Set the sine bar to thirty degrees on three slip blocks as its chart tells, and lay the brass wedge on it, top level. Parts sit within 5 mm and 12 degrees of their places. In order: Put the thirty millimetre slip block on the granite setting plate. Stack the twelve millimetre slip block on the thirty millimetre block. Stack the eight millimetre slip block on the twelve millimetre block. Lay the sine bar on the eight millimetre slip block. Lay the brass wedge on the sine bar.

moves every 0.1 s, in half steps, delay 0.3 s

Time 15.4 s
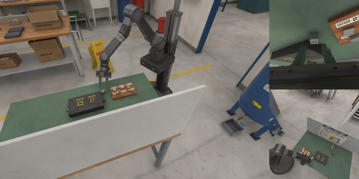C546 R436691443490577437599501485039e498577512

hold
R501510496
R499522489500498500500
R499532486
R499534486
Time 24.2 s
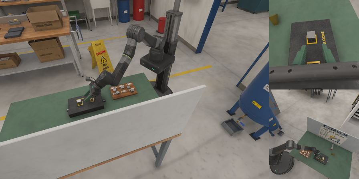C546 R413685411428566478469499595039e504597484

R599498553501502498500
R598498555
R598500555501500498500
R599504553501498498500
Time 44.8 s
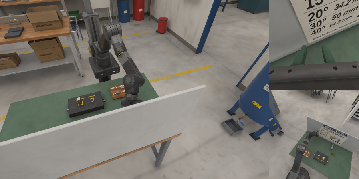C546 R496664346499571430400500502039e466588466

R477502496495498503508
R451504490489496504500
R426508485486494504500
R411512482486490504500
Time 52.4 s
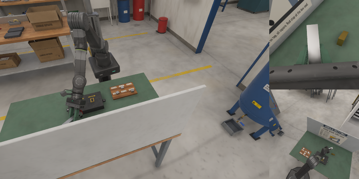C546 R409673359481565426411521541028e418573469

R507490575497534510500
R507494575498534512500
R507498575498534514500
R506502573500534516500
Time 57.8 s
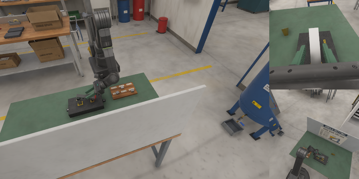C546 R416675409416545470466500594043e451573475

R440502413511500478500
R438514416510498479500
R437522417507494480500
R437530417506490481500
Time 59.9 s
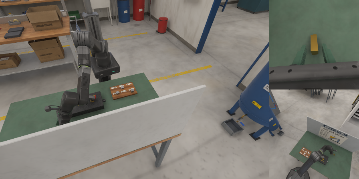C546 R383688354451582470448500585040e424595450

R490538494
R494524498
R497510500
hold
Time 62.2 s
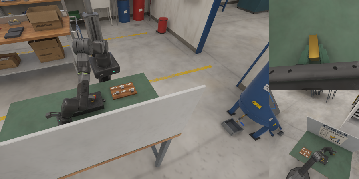C546 R379700352451582470448500585022e422603445

R526404543489520509500
R534412555491520511500
R543424563491516511500
R547434571492514512500
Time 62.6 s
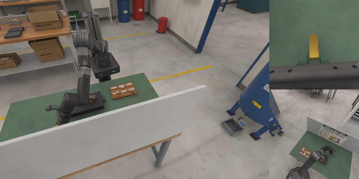C546 R382686355446579470455503589022e424594451

R552444578494514513500
R556454582494512513500
R558466583495508515500
R558476586497506516500
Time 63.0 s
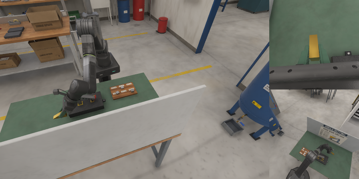C546 R390670368436572472466507594022e430580462

R560488587499504517500
R560498587497502519500
R556514585499498520500
R553526579500496521500
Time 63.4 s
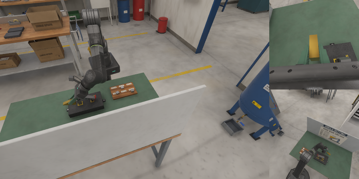C546 R402662386427564474472507596022e437570474

R545536564502496520500
R535540551503496518500
R523538535503496515500
R513530522501498511500
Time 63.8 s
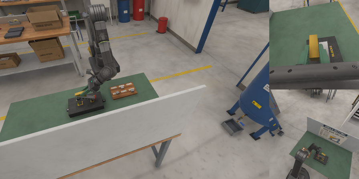C546 R414665404419552472470505595022e446568480

R505516512
hold
hold
hold
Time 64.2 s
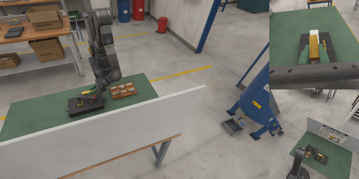C546 R419673411415543470467500594022e453572477

R500498500
hold
R502502501
R505510504
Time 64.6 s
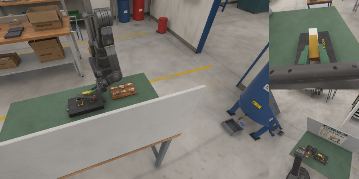C546 R420673412415543470467500594022e453573476

R507518504
R506522505
R503522503
R500516503
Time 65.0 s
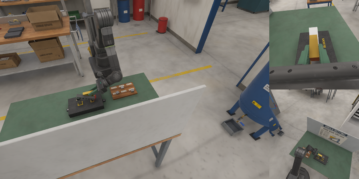C546 R420675412415543470467500594022e454573476

R500510503
R500502503
hold
hold
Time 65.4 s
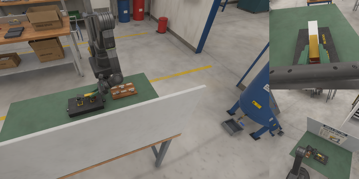C546 R421679412414542470467500594022e456576473

hold
hold
R497500500
hold
hold
hold
R499498502
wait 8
R499498502500500500515
hold
hold
hold
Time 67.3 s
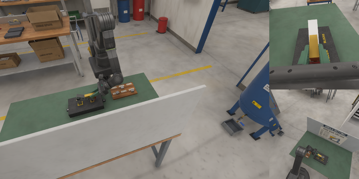C546 R421680412415542470467500594022e456577473

hold
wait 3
R509484505500500500540
R519468508500500500540
R531448513500500500540
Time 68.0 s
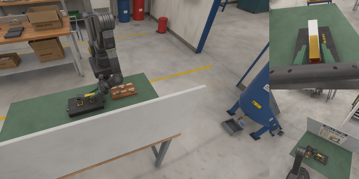C546 R421680412415542470467500594037e456577473

R537436515500500500540
R541428517500500500540
R542428515499500502523
R536436513
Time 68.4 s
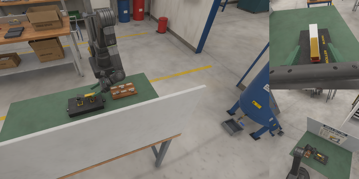C546 R426672414415543470467500594080e457573477

R529448512
R521462510
R515472507
hold
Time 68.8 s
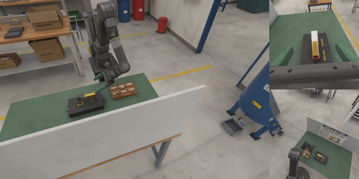C546 R434658417414542470467500594110e457566488

R500494503
R499498502
hold
hold
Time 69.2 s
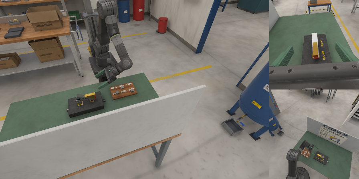C546 R437653418414542470467500594110e457564492

hold
hold
hold
hold
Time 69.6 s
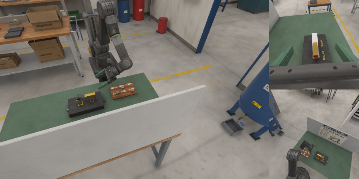C546 R437653418414542470467500594110e457564492

hold
hold
hold
hold
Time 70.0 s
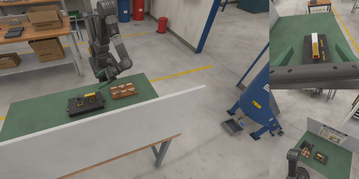C546 R437653418414542470467500594110e457564492

done
